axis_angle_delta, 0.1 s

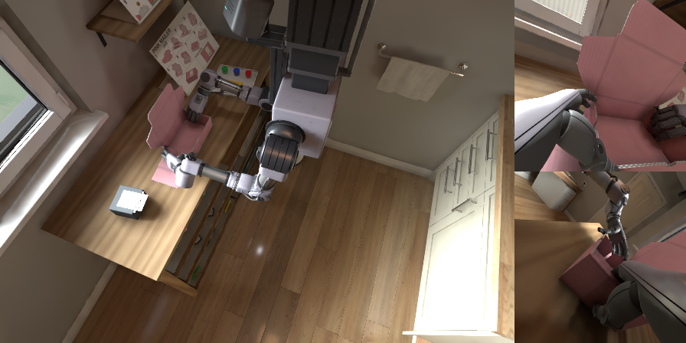R 550 -153 25, 25 16 -95, 5 98 18, 12, tips 15 41 122, 22 68 124, 5 68 124, -13 69 121, -33 69 109. L 535 71 59, 4 -84 -55, -100 -5 2, 96, tips 17 29 112, 28 -125 111, 5 -125 113, -17 -119 114, -42 -113 95. Base. Camera -48 689 1286, 15 -44 -88, -96 -29 -2

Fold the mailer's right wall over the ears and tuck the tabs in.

right position: -0.2 -0.4 0.1; rotation: -0.36 0.44 -0.82 0.3; gripper: 0.0; thumb: 0.4 2.3 -1.2; index: -0.1 -1.4 -0.4; middle: 0.0 -0.7 -0.2; ring: 0.0 -0.3 -0.1; little: -0.1 -0.3 0.0
left position: -0.5 -0.2 -1.3; rotation: -0.03 1.00 -0.04 3.4; thumb: -0.3 -0.3 0.1; index: 0.0 0.4 0.2; middle: 0.0 0.2 0.1; ring: 0.0 0.0 0.0; little: 0.0 0.0 0.0
base: 0.0 0.0 0.0
